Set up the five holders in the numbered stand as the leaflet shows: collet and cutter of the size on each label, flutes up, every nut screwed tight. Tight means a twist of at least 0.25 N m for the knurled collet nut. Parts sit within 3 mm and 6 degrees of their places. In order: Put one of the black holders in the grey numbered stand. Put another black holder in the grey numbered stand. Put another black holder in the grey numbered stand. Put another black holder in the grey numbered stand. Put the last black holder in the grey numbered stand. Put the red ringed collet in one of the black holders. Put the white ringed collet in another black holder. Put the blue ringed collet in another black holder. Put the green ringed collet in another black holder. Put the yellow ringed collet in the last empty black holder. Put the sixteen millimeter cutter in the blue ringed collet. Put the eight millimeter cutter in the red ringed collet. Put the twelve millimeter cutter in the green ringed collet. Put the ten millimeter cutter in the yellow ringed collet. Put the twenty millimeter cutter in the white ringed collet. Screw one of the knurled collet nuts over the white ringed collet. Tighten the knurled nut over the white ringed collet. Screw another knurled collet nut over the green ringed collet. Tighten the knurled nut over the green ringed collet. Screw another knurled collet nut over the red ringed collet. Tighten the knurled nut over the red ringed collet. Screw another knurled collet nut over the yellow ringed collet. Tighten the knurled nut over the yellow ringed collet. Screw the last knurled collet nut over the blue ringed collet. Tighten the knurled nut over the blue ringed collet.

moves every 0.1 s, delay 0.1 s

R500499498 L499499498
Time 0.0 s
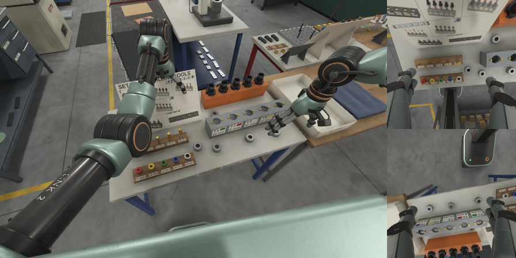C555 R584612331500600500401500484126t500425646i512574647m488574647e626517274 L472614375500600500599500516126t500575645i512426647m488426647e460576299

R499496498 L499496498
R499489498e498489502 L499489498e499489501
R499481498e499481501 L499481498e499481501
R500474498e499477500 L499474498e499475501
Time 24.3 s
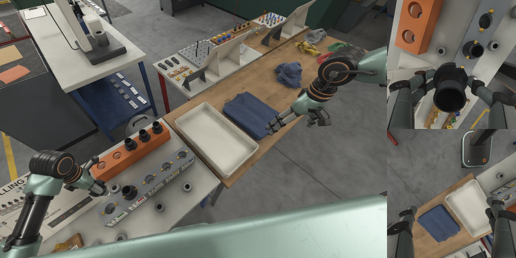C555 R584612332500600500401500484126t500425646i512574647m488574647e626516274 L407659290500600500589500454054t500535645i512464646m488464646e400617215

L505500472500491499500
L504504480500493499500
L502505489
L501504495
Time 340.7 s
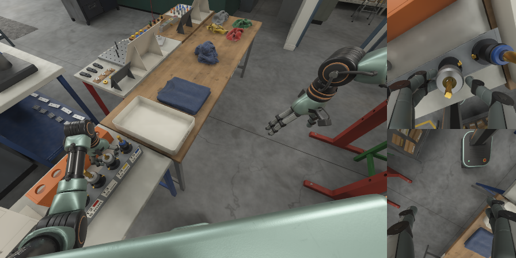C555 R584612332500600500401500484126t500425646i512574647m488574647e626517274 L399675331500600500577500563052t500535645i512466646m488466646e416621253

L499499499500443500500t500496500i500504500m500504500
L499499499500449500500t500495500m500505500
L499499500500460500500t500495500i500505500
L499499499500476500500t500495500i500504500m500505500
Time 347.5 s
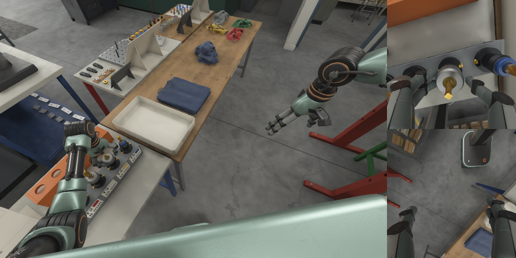C555 R584612332500600500401500484126t500425646i512574647m488574647e626517274 L399676331500600500562500579052t500535645i512465647m488466646e416620253

L499499499500450500500t500495500i500505500m500505500
L499499499500459500500t500495500i500505500
L499499499500476500500t500495500i500501500m500505500
L499499499500493500500t500501500m500505500
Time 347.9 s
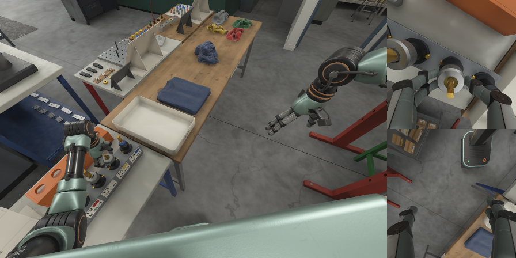C555 R584612332500600500401500484126t500425646i512574647m488574647e626517274 L399676331500600500501500600045t500531646i512469647m488470646e416620253

L500499499500514500500t500487497i500510498m500509498
L500500499501531500500t500474491i500521495m500518495
L500500499501545500500t500465484i500528491m500526491
L500499499500553500500t500468486i500526492m500525492
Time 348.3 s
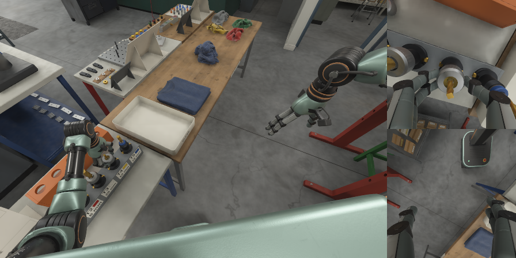C555 R584612332500600500401500484126t500425646i512574647m488574647e626517274 L399676331500600500527500596041t500529645i512470646m488472646e416620253

L501499499500557500500t500469487i500526492
L501499499500558500500t500471488m500524492
L500499499501558500500t500472489i500525493m500523493
L501499499501557499500i500524493
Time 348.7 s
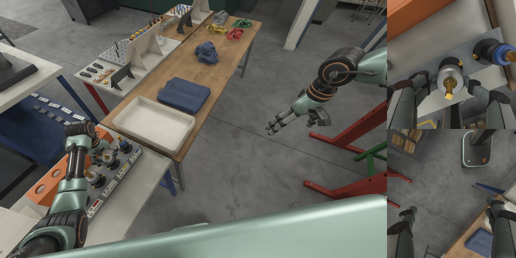C555 R584612332500600500401500484126t500425646i512574647m488574647e626517275 L399676331500600499588501547040t500528645i512470646m488472646e417621254

L501499499501557499500t500473490m500522493
L501499500500558499500
L501499500500559500500
L501499500500558500500
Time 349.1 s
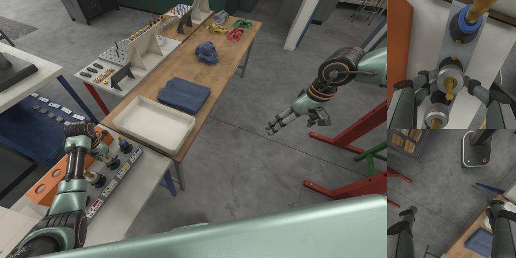C555 R584612332500600500401500484126t500425646i512574647m488574647e626517275 L399676331500600499595500467040t500528645i512470646m488472646e417621253

L501499499500558499500
L502499499500558499500
L502499499500558499500
L502499499500558499500
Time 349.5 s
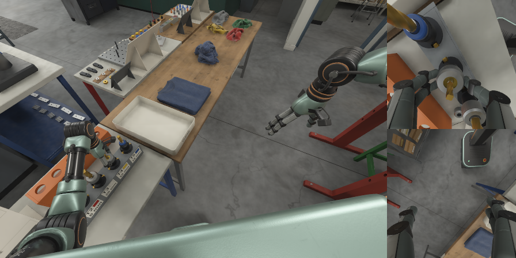C555 R584612332500600500401500484126t500425646i512574647m488574647e626517275 L399676330499600500540500408040t500528645i512470646m488472646e417621253

L502499499500558499500
L502499499500559500500
L503499499499558500500
L503499498499557500500
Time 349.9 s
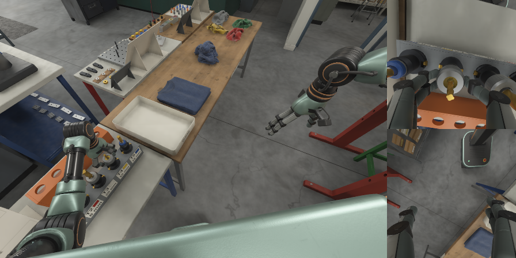C555 R584612332500600500401500484126t500425646i512574647m488574647e627517274 L398676330499600501460500408040t500528645i512470646m488472646e416621252

L503499498499558499500
L502499498499557499500t500474491i500522494m500521494
L502499498500558500500
L502499498500558500500
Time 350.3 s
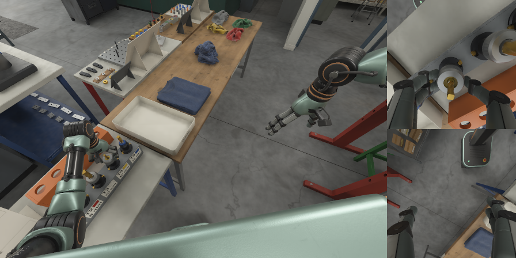C555 R584612332500600500401500484126t500425646i512574647m488574647e627517274 L398676331500600500405500468040t500529645i512470646m488472646e416620253

L502499497500557500500
L502499497499557500500
L501499497500558500500i500521494m500520494
L501499498500557500500t500480494i500516496m500515496
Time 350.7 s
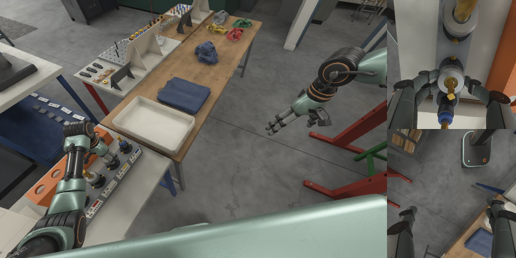C555 R584612332500600500401500484126t500425646i512574647m488574647e626517274 L398676331500600500417500556040t500529645i512471646m488472646e416620253

L501499498500551500500t500493498i500505499m500505499
L500499498500541500500t500501500i500499500m500499500
L500500498500524500500t500502500i500498500m500498500
L499500498500509500500t500502500i500497500m500496500
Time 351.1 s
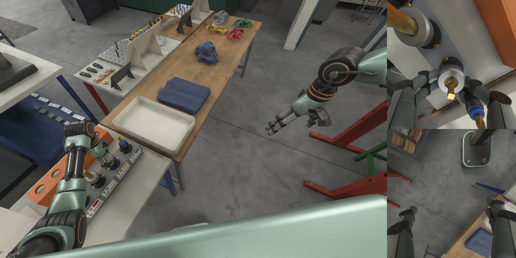C555 R584612332500600500401500484126t500425646i512574647m488574647e626517274 L399676331500600500461500592045t500532646i512469647m488471646e416620253

Lt500503500i500496500m500496500
L500499499i500498500
hold
hold
Lm500499500
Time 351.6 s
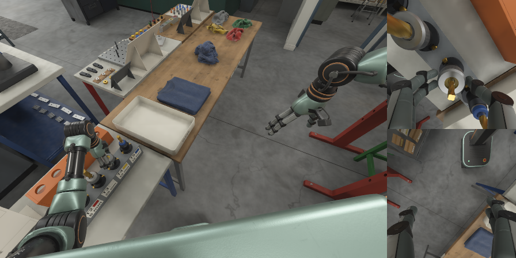C555 R584612332500600500401500484126t500425646i512574647m488574647e626517274 L399676331500600500463500593051t500535646i512466647m488467646e416620253

L500498500
hold
L500499499
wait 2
L500499499500485500500
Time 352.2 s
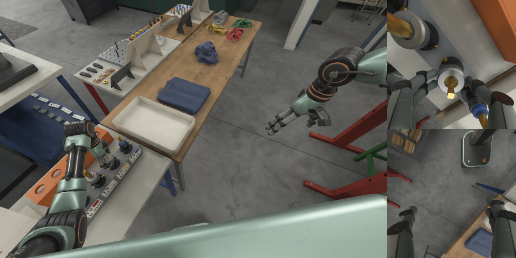C555 R584612332500600500401500484126t500425646i512574647m488574647e626517274 L399676331500600500462500593051t500535646i512466647m488467646e416620254

L499499499500468500500
L499499498500454500500
L499499498500447500500
L499500498500443500500
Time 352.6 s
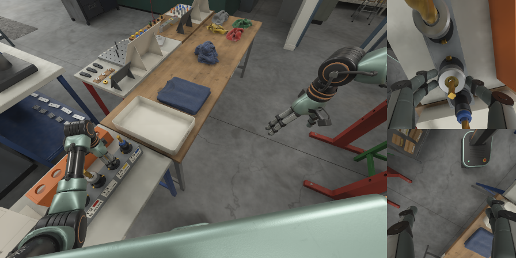C555 R584612332500600500401500484126t500425646i512574647m488574647e626517274 L399676331500600500417500556051t500535646i512466647m488467646e416620253

L499500498500443500500
L499499498500442500500
L500499498500443500500
L500499498500442500500
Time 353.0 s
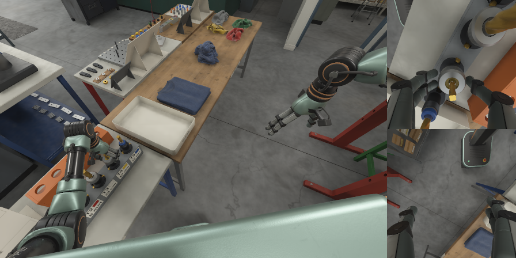C555 R584612332500600500401500484126t500425646i512574647m488574647e626517274 L399676331500600500403500478051t500535646i512466647m488467646e416620253

L500499498500442500500
L500499498500444500500
L501500498500444500500
L501500498500442500500
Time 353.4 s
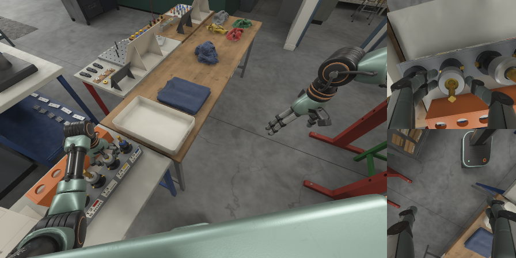C555 R584612332500600500401500484126t500425646i512574647m488574647e626517274 L399676331500600500441500419051t500535646i512466647m488467646e416621253

L501499499500442500500
L500499499500442500500
L500499499500442500500
L500499499500443500500
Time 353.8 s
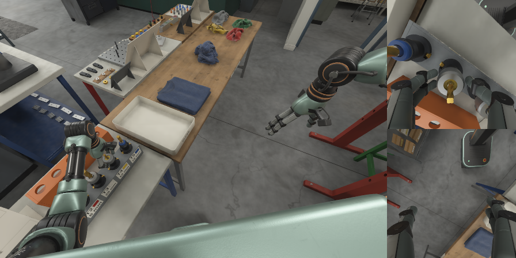C555 R584612332500600500401500484126t500425646i512574647m488574647e626517274 L399676331500600500520500402051t500535646i512466647m488467646e417621253

L500499499500442500500
L500499499500443500500
L500499499500442500500
L500499500501442500500
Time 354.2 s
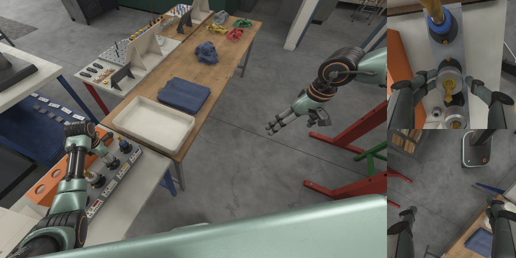C555 R584612332500600500401500484126t500425646i512574647m488574647e626517274 L399676331500600499591500458052t500535646i512466647m488466647e417621253

L500500500500443500500
L500500499500443500500
L500499499500442500500
L500499500500442501500
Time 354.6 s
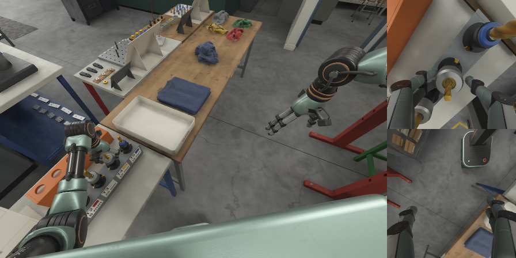C555 R584612332500600500401500484126t500425646i512574647m488574647e626517274 L399676331500600500593500537052t500535646i512466647m488466647e417621253

L499499500500442500500
L500499500500442500500
L499499499500444500500t500496500m500504500
L499499499500450500500t500495500m500505500
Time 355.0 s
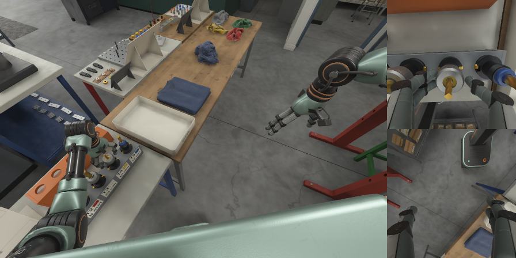C555 R584612332500600500401500484126t500425646i512574647m488574647e626517274 L399676331500600500544500590052t500535646i512466647m488466647e417620254

L499499499500460500500t500495500m500505500
L499499499500477500500t500495500m500505500
L499499499500494500500t500499500i500501500m500501500
L499499499500514500500t500486496i500511498m500510498
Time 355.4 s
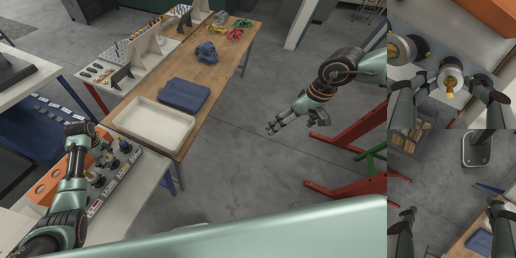C555 R584612332500600500401500484126t500425646i512574647m488574647e626517274 L399676331501600500499500600045t500530646i512466647m488470647e416620254

L500499499500530500500t500474490i500521495m500520494
L500499498501544500500t500466484i500527491m500527490
L500499498501551500500t500468486i500525492m500526491
L500499499501553500500i500526493
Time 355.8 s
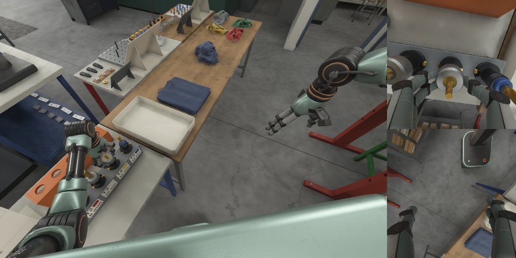C555 R584612332500600500401500484126t500425646i512574647m488574647e626517274 L399676331500600500544500590040t500528645i512469646m488472646e417620254

L500498499500554500500t500469487i500525493
L500498499500553500500t500470488i500524493
L500499500501555500500m500525492
L500498500501554499500t500471488
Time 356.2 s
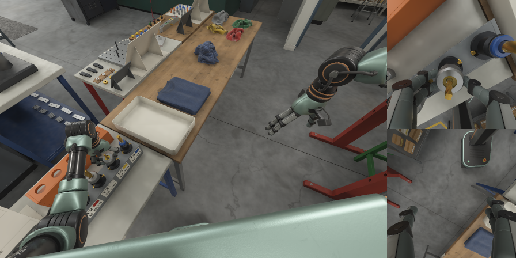C555 R584612332500600500401500484126t500425646i512574647m488574647e626517275 L399676331500600499594501535040t500527645i512469646m488472646e417621254

L501498500501555499500
L501499501500554500500
L501499501500553500500
L502498501500553499500
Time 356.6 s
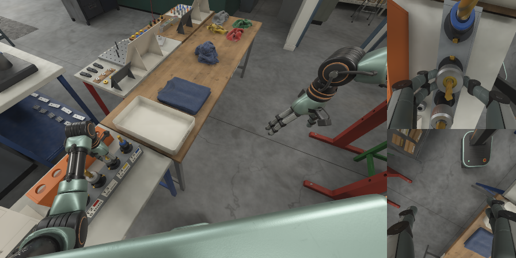C555 R584612332500600500401500484126t500425646i512574647m488574647e626517275 L399676331499600499591501459040t500528645i512469646m488472646e417621253

L502498501500555499500
L503499501500554499500
L503499500500554499500
L503499500500555499500
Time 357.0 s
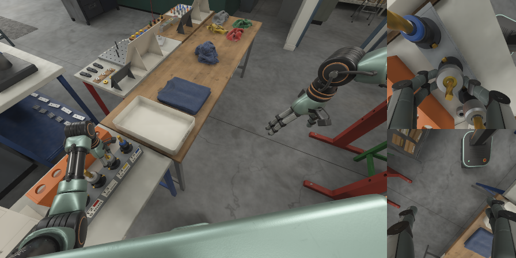C555 R584612332500600500401500484126t500425646i512574647m488574647e626517275 L399676330499600500527500404040t500528645i512469646m488472646e417621253

L503499500500554499500
L504499500500555499500
L504499499500555499500t500471489i500523494m500524493
L504499499500554499500
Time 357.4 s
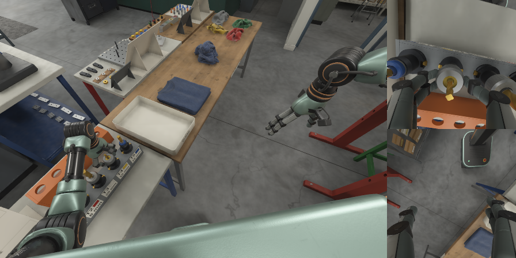C555 R584612332500600500401500484126t500425646i512574647m488574647e627517274 L398676331499600500451500413040t500528645i512469646m488472646e417621252

L504499499499553499500
L504499498499554500500
L504499498500554500500
L503499498500554499500
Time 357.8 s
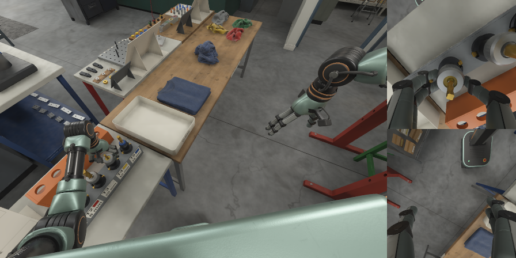C555 R584612332500600500401500484126t500425646i512574647m488574647e627517274 L398676331499600500407499462040t500528645i512469646m488472646e417620253

L503499497499552499500t500472489i500521494m500522493
L503499497499547500500
L503499497500543500500i500520495
L502499497500536500500t500473490
